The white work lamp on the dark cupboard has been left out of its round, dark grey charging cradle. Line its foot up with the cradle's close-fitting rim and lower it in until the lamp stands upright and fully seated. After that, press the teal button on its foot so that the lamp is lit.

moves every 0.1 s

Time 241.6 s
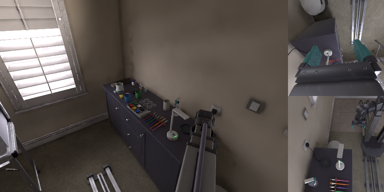C531 R577658382500600500418500443094e566609359

R500500500500500500466
R501500503501498498500
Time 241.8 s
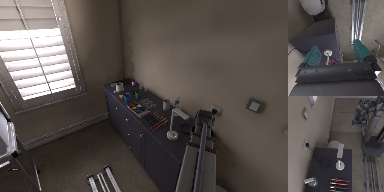C531 R577658382500600500418500443094e566609359

R502500509502494496500
R503499517503488492500
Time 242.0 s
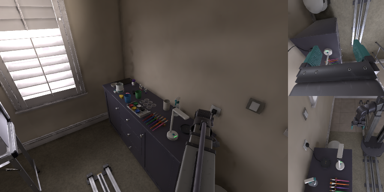C531 R577658384504600502422504438085e566609360

R505498526504481487500
R504496532505477484500
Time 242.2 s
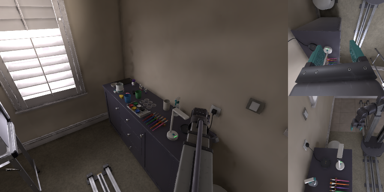C531 R578657391514599506433514427067e563609363

R503494534505476483500
R501492534505476483500
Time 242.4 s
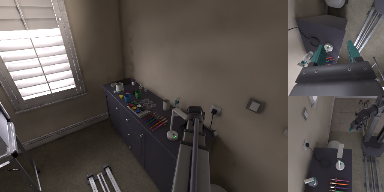C531 R579656398524596513449524417060e560609367

R499491535504476483500
R497489536503475482500
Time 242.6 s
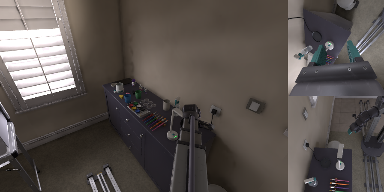C531 R579654405533592521468531410060e556609370

R495488535503476482500
R492486535503476481500
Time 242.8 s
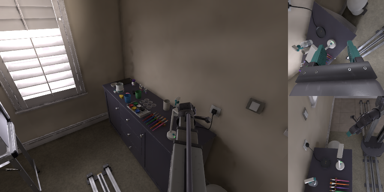C531 R577652413540587529489536407060e553609374

R490485535502476481500
R487484535502476481500
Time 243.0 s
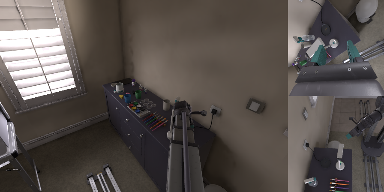C531 R575648420546581537510537408060e549609377

R485483535502476481500
R482482534501476480500
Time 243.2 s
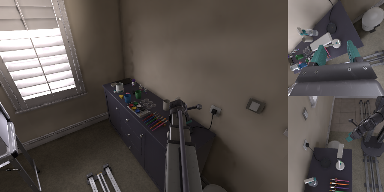C531 R572645427550574546531534411060e545609379

R480481534501477480500
R477481533501477480500
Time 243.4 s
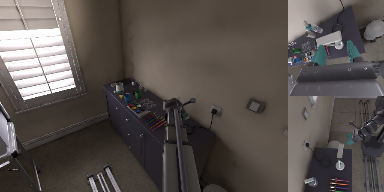C531 R567641435552566555550529418060e540609382

R475481532501478479500
R473481530501479480500
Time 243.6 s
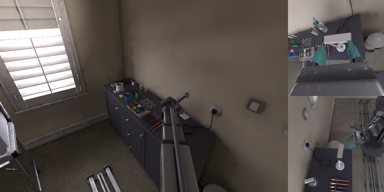C531 R562637441552558563566520428060e536609385

R472482527501480481500
R475484522501483483500
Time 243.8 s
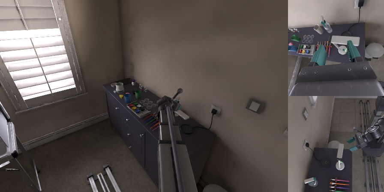C531 R557635445550553569575513435060e532609387

R480487517501487487500
R485491513501491490500
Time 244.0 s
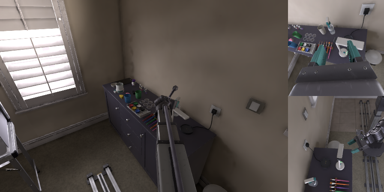C531 R552632450548546575583503445060e529609388

R490494508501494494500
R495497504501496497500
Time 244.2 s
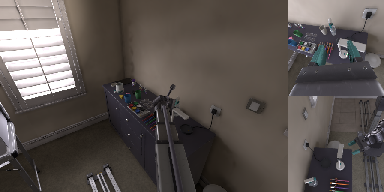C531 R550631451547544577585500448060e527609389

R498499501
hold
hold
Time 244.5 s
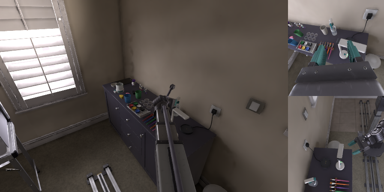C531 R550631451546544577586500449060e527609389

hold
R500501500
R500504500
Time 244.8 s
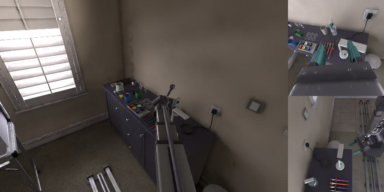C531 R550630451546544577586500449060e527609389

R500509500e500509500
R500513500e500513500
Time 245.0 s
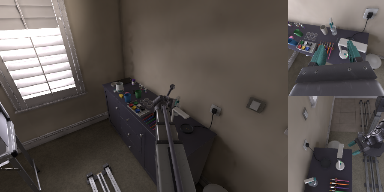C531 R550630451546544577586500449060e527608389

R500518500e500517500
R500522500e500521501
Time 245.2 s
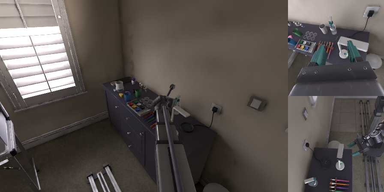C531 R550630451546544577586500449060e527608389

R500525500e500523501
R500528500e500523502
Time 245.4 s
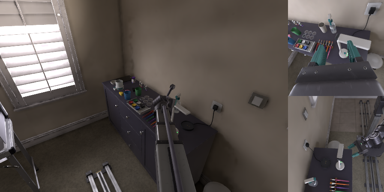C531 R550631451546544577586500449060e527608389

R500529500e500523502
R500528500e500522501
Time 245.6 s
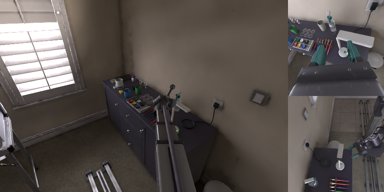C531 R550631451546545576586500448060e527608389

R500526500e500522501
R500527500e500522501
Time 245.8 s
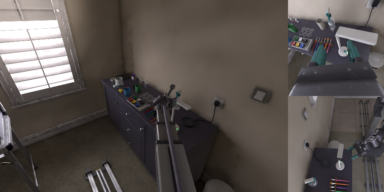C531 R550631451546545576586500449060e527608389

R500526500e500522501
R500526500e500522501
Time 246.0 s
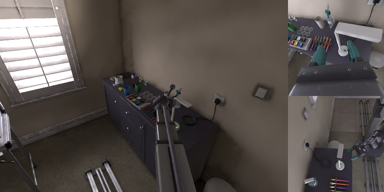C531 R550631451546545576586500449060e527608389

R500526500e500523501
R500526500e500522501
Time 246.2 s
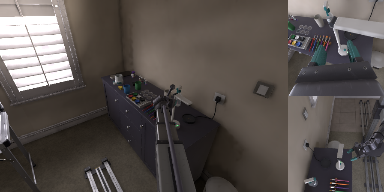C531 R550631451546545576586500449060e527608389

R500526500e500522501
R500526500e500522501
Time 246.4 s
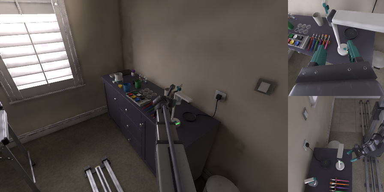C531 R550631451546545576586500449060e527608389

R500526500e500522501
R500526500e500522501
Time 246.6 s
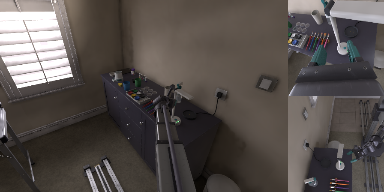C531 R550631451546545576586500449060e527608389

R500525500e500522501
R500527500e500523501
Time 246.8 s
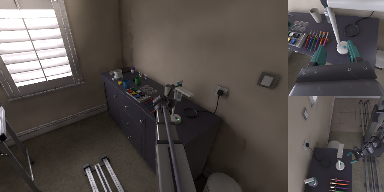C531 R550631451546545577586500449060e527608389

R500526500e500522501
R500525500e500522501
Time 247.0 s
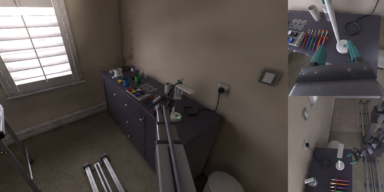C531 R550631451546545577586500449060e527608389

R500525500e500522500
R500526500e500522501
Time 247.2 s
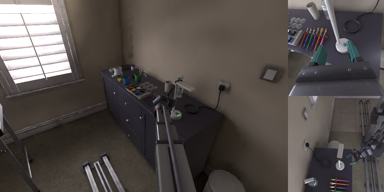C531 R550631451546545577586500449060e527608389

R500526500e500522501
R500525500e500522501
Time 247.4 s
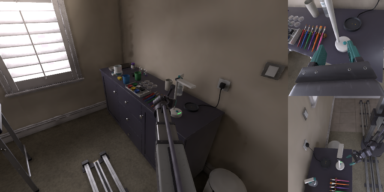C531 R550631451546545577586500449060e527608389

R500524500e500522500
R500522500e499522500
